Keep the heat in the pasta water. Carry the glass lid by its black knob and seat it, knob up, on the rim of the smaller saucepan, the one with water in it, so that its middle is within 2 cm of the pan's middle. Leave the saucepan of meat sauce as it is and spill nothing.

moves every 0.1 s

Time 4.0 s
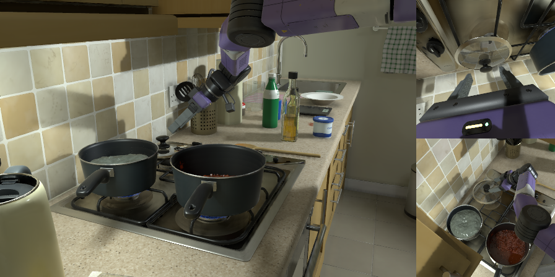C517 R471584547431571511477493403074e523500462

R485510503498499499500
R481515503498499498500
R480518503498500497500
R483516502499500498500
R488512501
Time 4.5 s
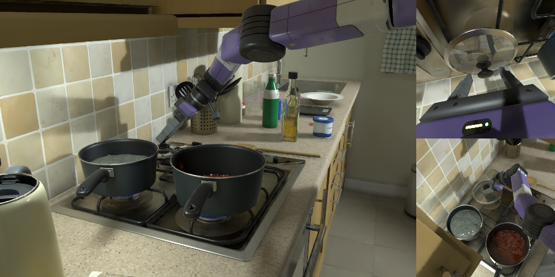C517 R461593549433574507478490403074e530508468

R492508500
R495504500
R498501500
hold
hold
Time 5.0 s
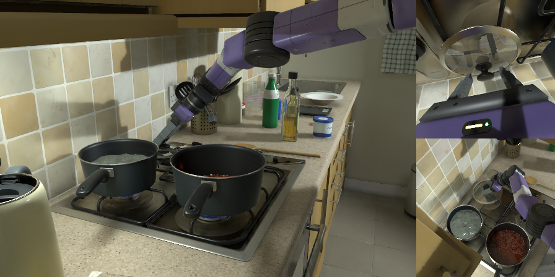C517 R458596549433574508478490403074e532512470

R501498499500500500460
R501498499500500500460
R501498499500500500460
R501498499500500500460
R501498499500500500490
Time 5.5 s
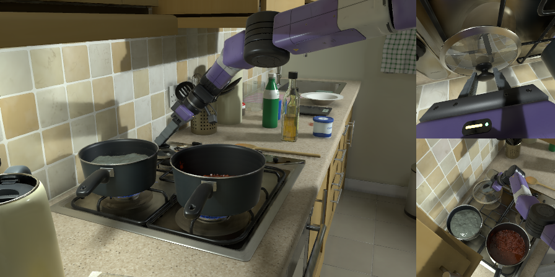C517 R458596549433574508478490403042e532512470

R501498499500500500490
R501498499500500500490
hold
hold
hold
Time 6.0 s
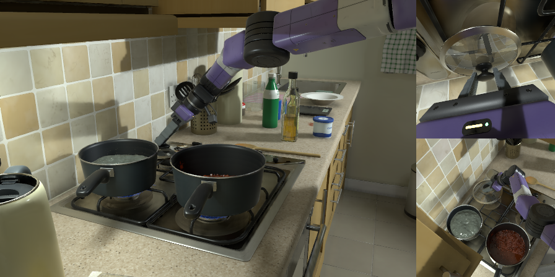C517 R458596549433574508478490403042e532512470

hold
R501491499500499500500
R500484499500498501500
R499473496501494501500
R499465493501490501500
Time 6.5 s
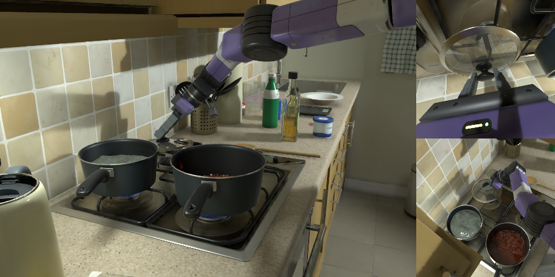C517 R458588548432573504485491402042e531508470

R497457487501486502500
R496454480501484502500
R493456471501483502500
R492462464501483502500
R489469458501483502500
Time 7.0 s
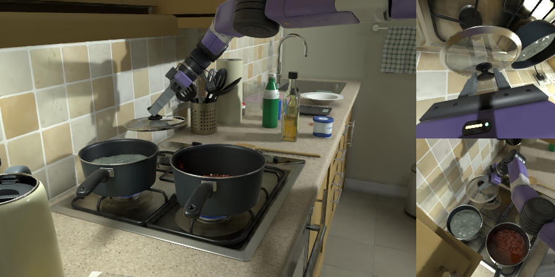C517 R454567534432571484515493401042e526495467

R488475455501482502500
R488481452501482502500
R488487450501483502500
R487491449501483502500
R487495449501483502500e487501479
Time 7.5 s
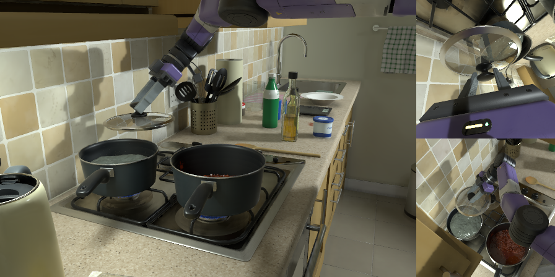C517 R447559507438570464547496412042e519489455

R487499449501483502500e489505478
R488502451501483502500
R490503458501485502500
R492504466501488501500
R495502475500492501500
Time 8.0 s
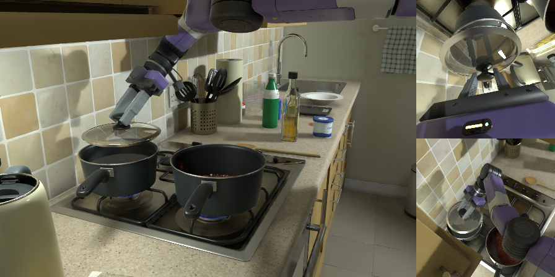C517 R441562486447569450568499427042e514492446

R497501483500494501500
R499500492
hold
hold
hold
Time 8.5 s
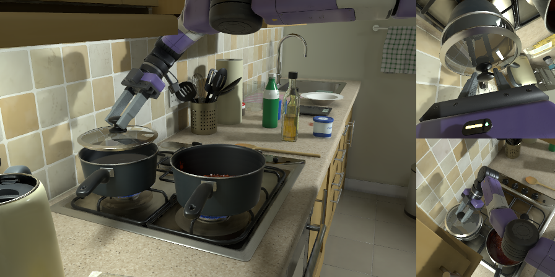C517 R440563481449569448572500430042e514493444

hold
hold
hold
hold
R501503500
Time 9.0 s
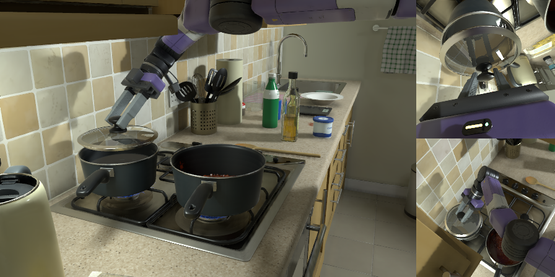C517 R440563481449569448572500430042e514493444

R501509500
R501512500
R501510499
R501508499
R501506499
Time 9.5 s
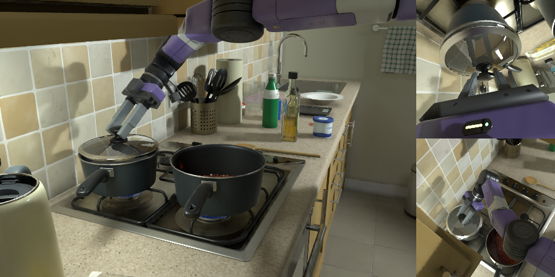C517 R440570481449569448572500430042e514497446

R501503500
R501501499
hold
hold
R501499500500500500532
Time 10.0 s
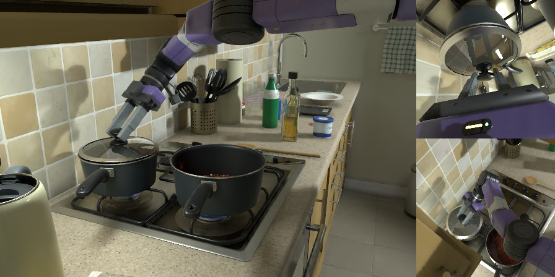C517 R440571481449569448572500430042e515498446

hold
hold
hold
R502497500
R506492504
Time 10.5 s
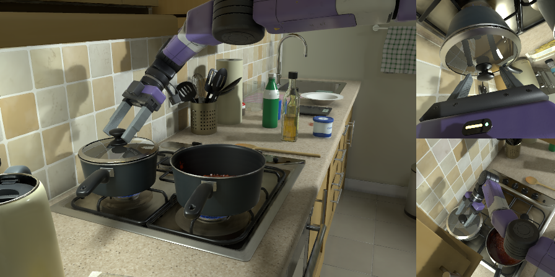C517 R440570482449569448572500430074e515498446

R511485510
R518478517
R523474522
R526473525
R526475524
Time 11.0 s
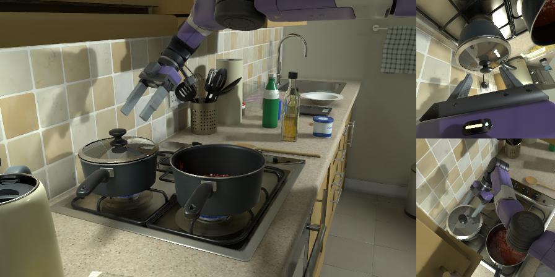C517 R451559493449569448571500430074e516491451

R522481520
R516488515
R510494508
hold
hold
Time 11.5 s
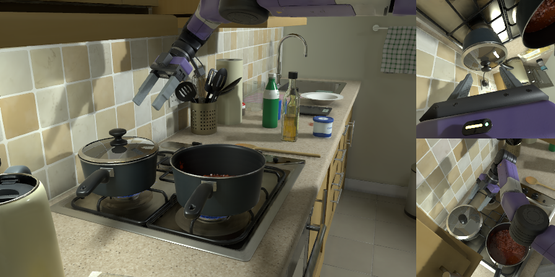C517 R457554499449569448572500430074e519488456

hold
hold
hold
R500499499
hold
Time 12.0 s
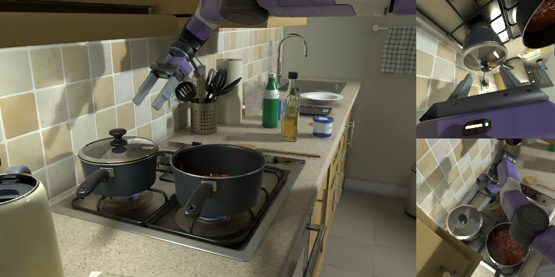C517 R457555499449569448572500430074e519488456

hold
hold
hold
hold
hold
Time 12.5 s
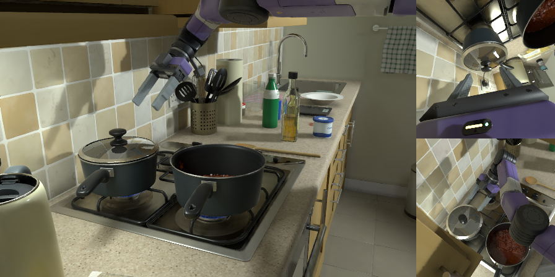C517 R457555499449569448572500430074e519488456

hold
R501498499
hold
hold
hold
